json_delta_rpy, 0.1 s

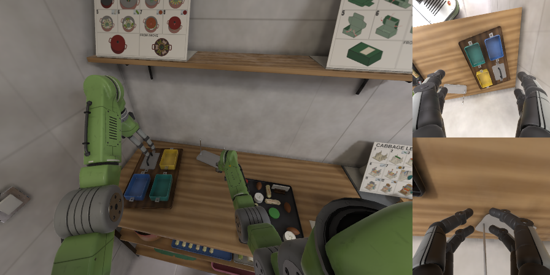R 661 -339 905, 41 -17 -89, 37 93 0, 28, tips 18 -21 147, 18 22 146, -18 22 146, -18 -22 146. L 642 98 1265, 17 -3 -98, 65 75 9, 126, tips 18 74 147, 18 -74 147, -18 -74 147, -18 74 147. Base. Camera 116 -29 1689, 72 -25 -65, -32 -95 0

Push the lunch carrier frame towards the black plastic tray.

{"right": {"position": {"x": 4.3, "y": 0.5, "z": -4.0}, "rotation": {"roll": 0.0, "pitch": 0.1, "yaw": 0.2}}}
